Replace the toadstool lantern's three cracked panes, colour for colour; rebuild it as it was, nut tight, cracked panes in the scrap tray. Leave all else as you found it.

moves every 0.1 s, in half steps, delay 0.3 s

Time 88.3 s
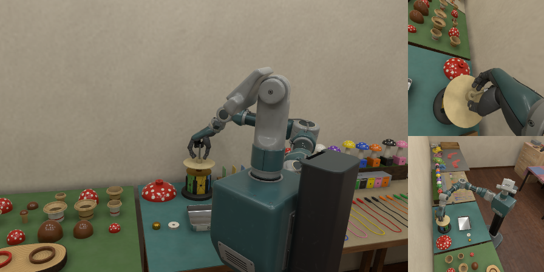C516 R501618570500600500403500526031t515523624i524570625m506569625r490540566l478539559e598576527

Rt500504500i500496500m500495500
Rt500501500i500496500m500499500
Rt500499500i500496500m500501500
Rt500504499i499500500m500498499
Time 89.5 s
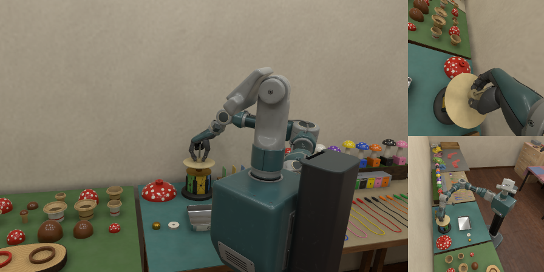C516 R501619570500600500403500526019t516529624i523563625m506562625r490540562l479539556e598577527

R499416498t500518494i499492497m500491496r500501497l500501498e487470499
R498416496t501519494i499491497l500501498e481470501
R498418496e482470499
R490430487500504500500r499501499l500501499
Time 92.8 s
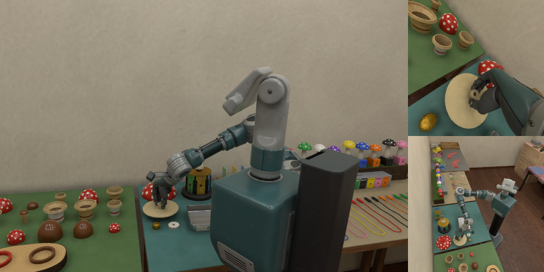C516 R466652524500600500442500582018t515529624i523563625m506562625r490543556l478542551e554572531

Rt500499500i500502500m500502500
Rt500498500i500502500m500502500
Rt500495500i500506500m500507500r500499501l500499501
R499498498t500493500i500508500m500509500r500500503l500498504
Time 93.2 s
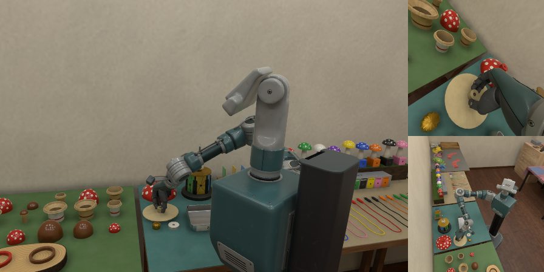C516 R466655523500600500442500582022t515527624i523564625m506563625r490543556l478542551e553574531

Rt500495500r500499505l500499503
Rm500504500r500497505l501499505
R499482498r500498505l501499504
R501462497r500499505l501499504
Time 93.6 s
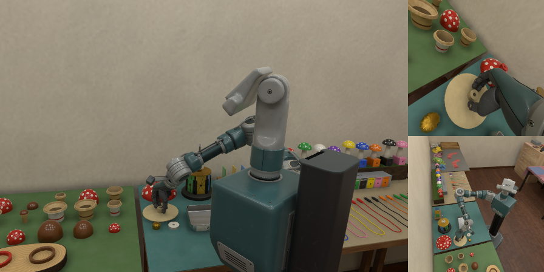C516 R466655523500600500442500582035t515521624i523571625m506571625r490543558l478540554e553574531

R501450497r500500502e509474496
R500452496r500500502e509472496
R498466496
hold
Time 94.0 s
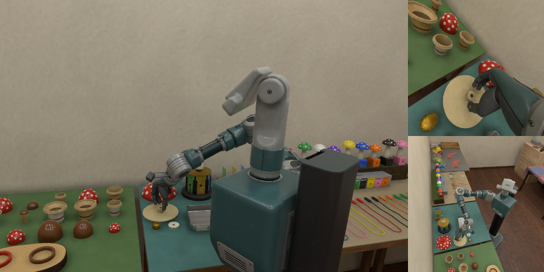C516 R466650524500600500443500582038t515520624i523573625m506573625r490540565l479539559e554573531

hold
hold
hold
hold
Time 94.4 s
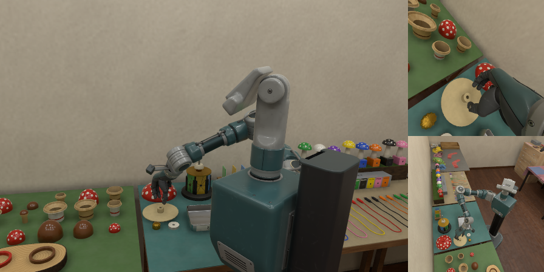C516 R466645523500600500442500582038t515520624i523573625m506573625r490540566l479539559e555569530

Rt501498500i500504501m500498499
Rt500489501i498513502m499485490
Rt500478501i495524501m499472471
Rt500473499i493526498m500476459
Rt501479497i494518496m501487466
Rm501497482
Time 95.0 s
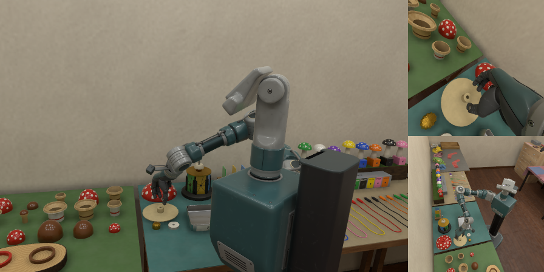C516 R466645523500600500442500582044t515513625i522582627m505563619r490540566l479539559e555569530

Rm501498493
Rt500498500m500500495
hold
hold
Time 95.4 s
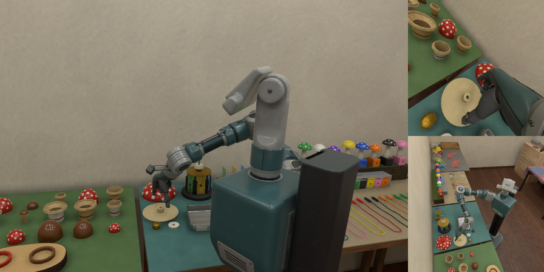C516 R466645523500600500442500582069t516489623i516602625m506543579r490540566l479539559e555569530

Rm500500499
R502490499t500510501i500497500
R503466501t500515501i500491500
R509442511498496501500t500515501i500491500
R522426528495488504500t500513500i500494499
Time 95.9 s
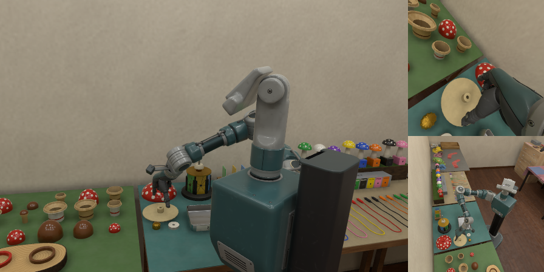C516 R466645523500600500442500582070t515488623i516601625m506544575r490540566l479539559e555569530

R536424546490480506500t499507500i499492499e596486502
R548428560489474509500t499506500i499491500e610498499
R555436571487470510500t500505500i500496500e613512495
R558440574487468510500t500501500i500499500
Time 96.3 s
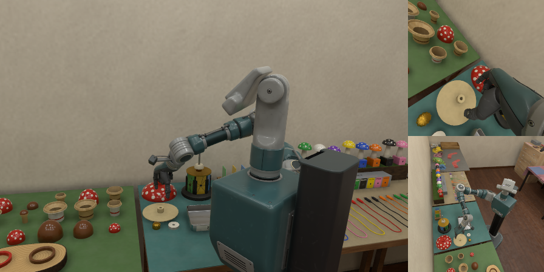C516 R467637525499600499441500581049t516503624i516591626m506543574r490540566l479539559e562566530

R556440574487468510500t501507500i501494500m500500499r500500499
R555440572487470510500t500499500i500500499m501500500r500500501
R555442572487470510500t500508500i500492500m500500499r500500499
R557442572487468510500t500499500i500501500m500500501r500500501
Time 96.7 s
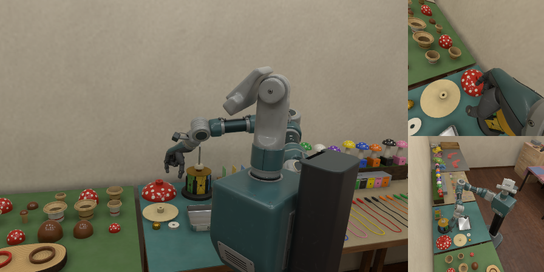C516 R477624538494599489427503568038t515511624i515583626m506543574r490540566l479539559e583567530

R557442572487468510500
R557442572487468510500
R551446566487470510500e477498507
R542456554490474506500e467494509
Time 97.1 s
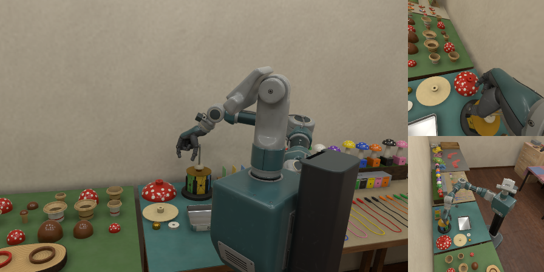C516 R489610554490597476413503548030t515516624i515578625m506543574r490540565l479539559e594572528

R530468535493482505500e471492508
R515484516
R505494502
hold
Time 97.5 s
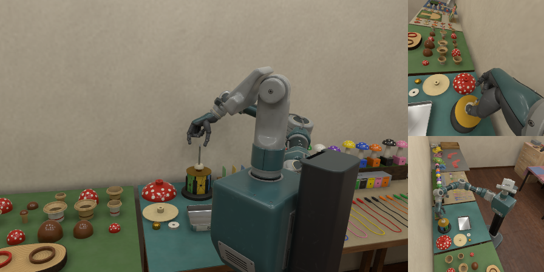C516 R500599568490593465404501530034t515513624i515581625m506543575r490540566l479539559e591573529

hold
R498524496
R498548496
R501564497
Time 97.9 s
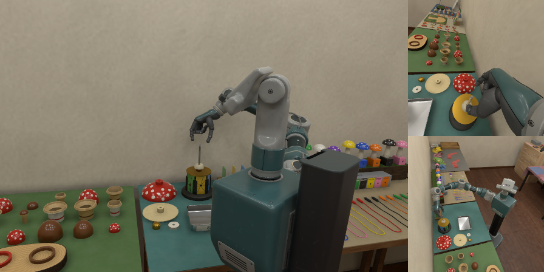C516 R502597570490593464403500526034t515513624i515581625m506543575r490540566l479539559e589572529

R501560497
R500558496
R500556496
R501556497
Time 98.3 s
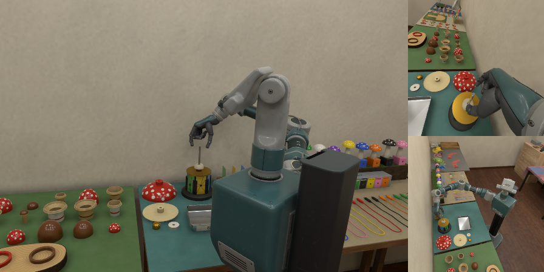C516 R501605570490593464403500526034t515513624i515581625m506543575r490540566l479539559e590575530

R501556497t500503500i500497500e501512502
R500552496t500505500i500495500
R498546496500500500500
R500532496t500504500i500495500
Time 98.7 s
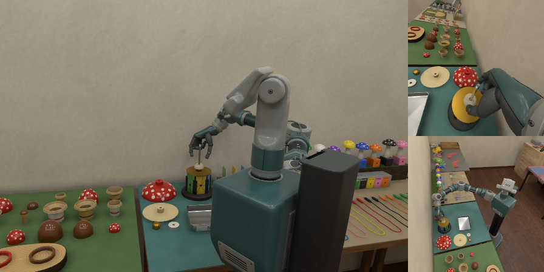C516 R501617570490593464403500526034t515513624i515581625m506543575r490540566l479539559e592580530

R499518498t500504500i500495500
Ri500495500
Rt500504500i500495500
Rt500501500i500498500m500500499
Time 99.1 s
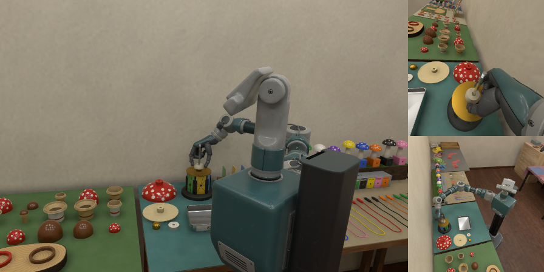C516 R501627570490593463403500526027t515518624i515576625m506543575r490540566l479539559e592582530

Rt500506499i500494499m500500498r500500498l500500499
Rt500510498i501490498m500500497r500500497l501500497
Rt500511498i501489498m500500497r500500497
R500496496t500512498i501488498m500500497r500500497l501501497
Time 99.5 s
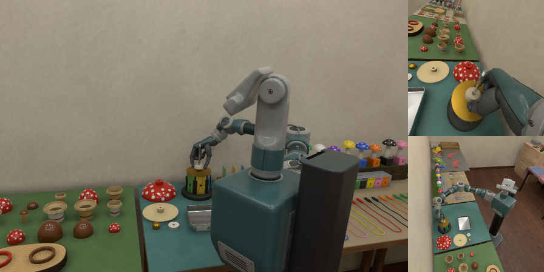C516 R501628570490593463403500526024t516519625i515572626m506543575r490540566l479539559e592582530

R500494496m500500497r500500497
R501492497t501512498m500500497r500500497l500500498
R501482497m500500497r500500497l500500498
R501464497
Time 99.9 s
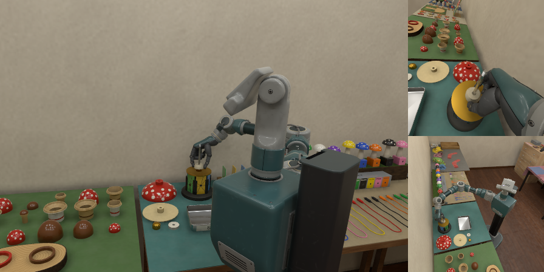C516 R501627570490593463403500526022t515521624i515571626m506544571r490540563l479539556e592582530

R498442496i502488497m500500497r500501497l500501498
R498424496
R499412498m500500497l500501498
R501408497m500501498r499501499e487466499
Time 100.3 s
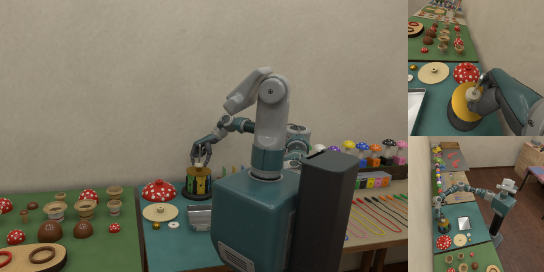C516 R501625570490593464403500526022t515521624i515571626m506544567r490540560l479540554e592581530

R500408496
R498408496
R493426488500504500500m500501499r500501499l500501500
R482458471500510500500
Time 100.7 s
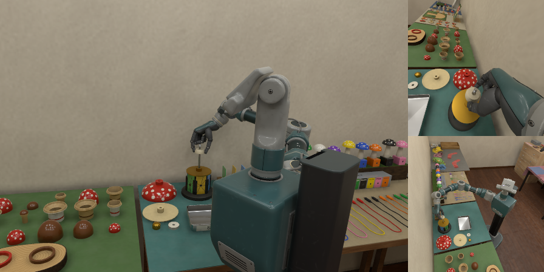C516 R501608570490593464403500526022t516521624i516571625m506544564r490541557l478541551e591576530

R468502453500518500500
R457542437500526500500e534510493
R449568428500530500500e532514494
R448576424500530500500e526510494
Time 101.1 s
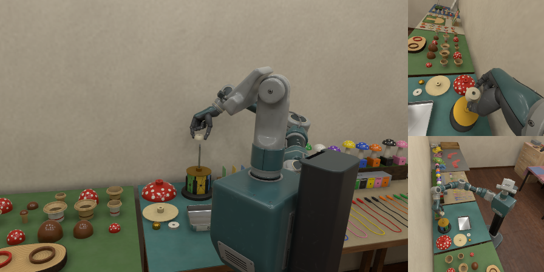C516 R500594569490593464404500528022t516521624i516571625m506545563r490542556l478542551e589571529

R447574422501530502500e512506497
R447574422501532502500e500502500
R448574424499532503500e486498503
R448574424498532501500
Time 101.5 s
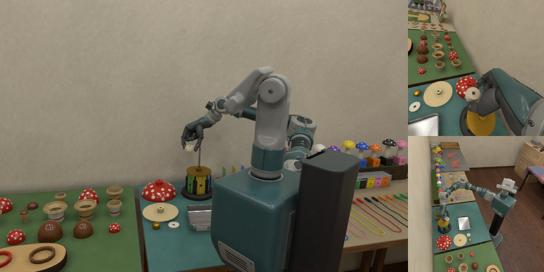C516 R490605556483593467412501547023t516521624i516571625m506545563r490542556l478542551e595573528

R448574424498530501500
R447574422500532500500
R450578430500530500500
R455586438500528500500
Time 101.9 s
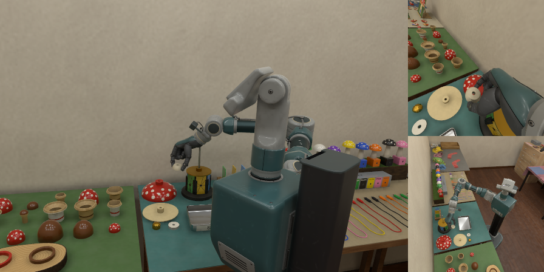C516 R479620541476593471424500565023t516521624i516571625m506545563r490542556l478542551e593572529

R469586454500522500500
R482574473e461528510
R494550490
R499524498
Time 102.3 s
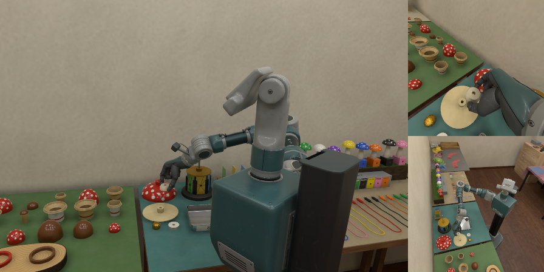C516 R469637527471593477438500579023t516521624i516571625m506545563r490542556l478542551e579574532

hold
hold
hold
R498512496
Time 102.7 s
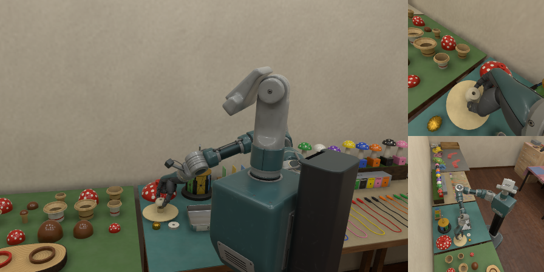C516 R467648524470593478442500582023t516521624i516571625m506545563r490542556l478542551e573578533

R498526496t500509498i500491498r500501500
R500526496t500503500i500497500
R501514497t500499500i500501500r500499500
Rt500499500i501501500r500499500
Rt500498500i500502500
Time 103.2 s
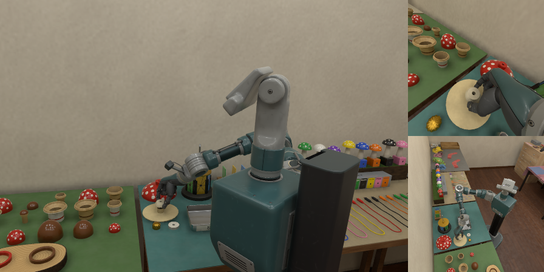C516 R466651524470593478443500582023t515521624i515571625m506545563r490542556l478542551e573580533

Rt500498500i500502500
Rt500495500i500506500m500499502r500500501l500499501
Rt500494500i500507500m500499505r500499504l500500503
Ri500506500m500500506l500499504
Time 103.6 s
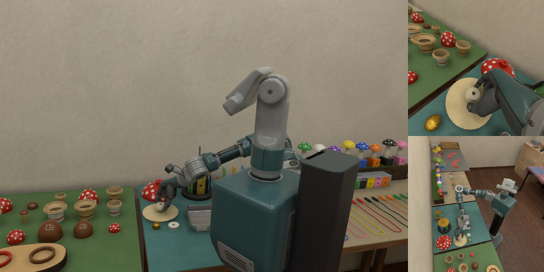C516 R467653524470593478442500582026t515518625i515573626m506545563r490542556l478542551e573581533

Rm500500506r500499507l501497504
Rt500502500i500499500m500499507l501498505
R498492496t500507500i500495500r500500505l501499504
R498482496t500506500
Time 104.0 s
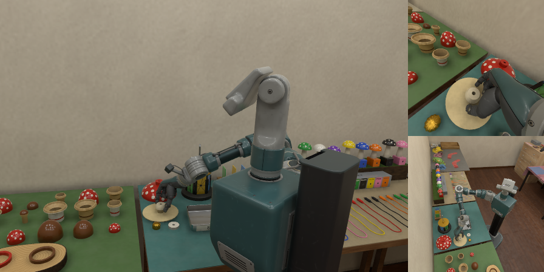C516 R467653524470593478442500582035t515512625i515581626m506545568r490541560l478541555e573581533

R499468498t500505500i500495500r500500501
R501458497t500504500i500495500
R509440507500496500500t500503499e526466494
R521418524500488500500t500508499i500492499m500500498r500500498l500500499e547458489
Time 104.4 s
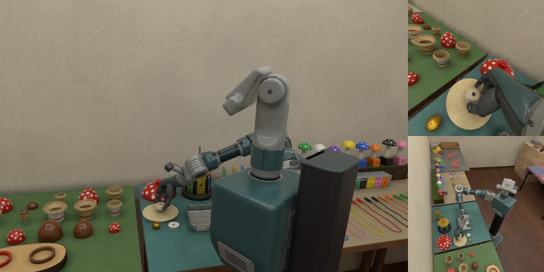C516 R466650524470593478443500582027t515518625i515576626m506543574r490540566l479539559e573580533

R533406545500480500500t500501500i500498500m500500501r500499500l500500501e569458485
R543408558500472500500i500501500m500500501r500500501l500500501
R549416567500470500500r500500501
R549418568500468500500
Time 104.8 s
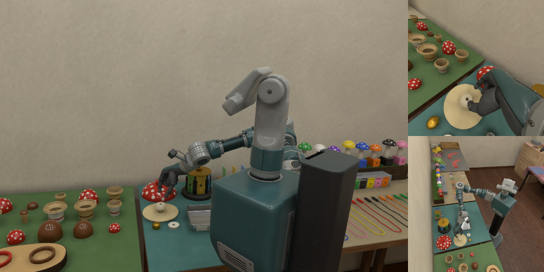C516 R469637527471593477438500579018t515524624i515570625m506543573r490540565l479539559e578574532

R549418568502466499500
R551418566502466499500
R551422568500464500500
R554428569500460500500
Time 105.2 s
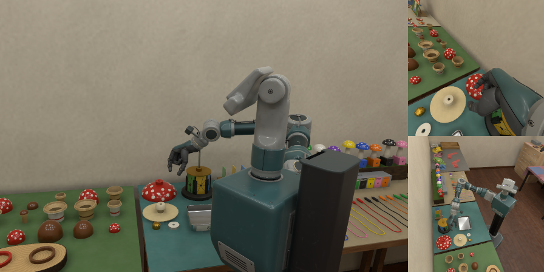C516 R479620541476593471423501564021t515522624i515572625m506543574r490540566l479539560e591571529

R555436572500462500500
R559444575502468499500e480492504
R555458571502476499500
R547472558502480499500
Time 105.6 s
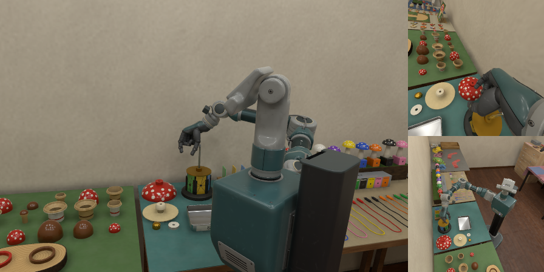C516 R489606554483593466411500546021t515522624i515572625m506543574r490540566l479539560e595572528

R530488535500486500500
R513496516
hold
hold
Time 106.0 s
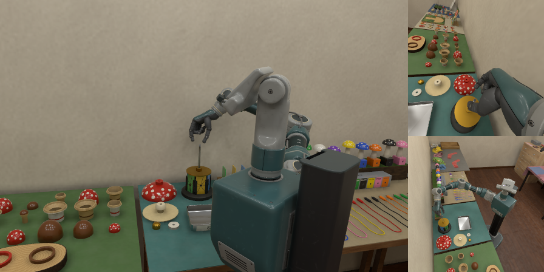C516 R501597569490593464404500527021t515522624i515572625m506543574r490540566l479539560e590571529

R500504496
R501528497
R501552497
R501566497
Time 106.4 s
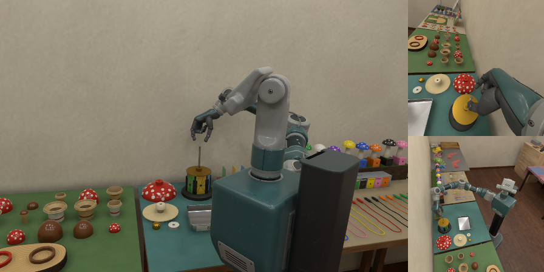C516 R501597570490593463403500526021t515522624i515572625m506543574r490540566l479539560e589571529

R501568497e509520501
R503566497
R500562496
R500560496
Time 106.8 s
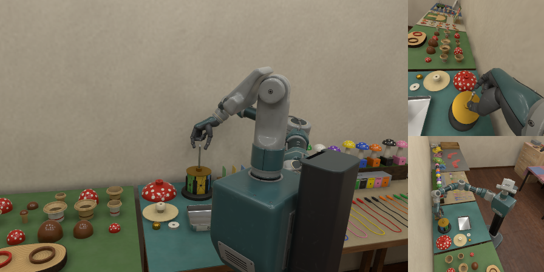C516 R501607571490592463403500526021t515522624i515572625m506543574r490540566l479539560e590575530

R500560496t500503500i500497500
R501556497t500506500i500495500
R501552497
R501536497t500505500i500495500
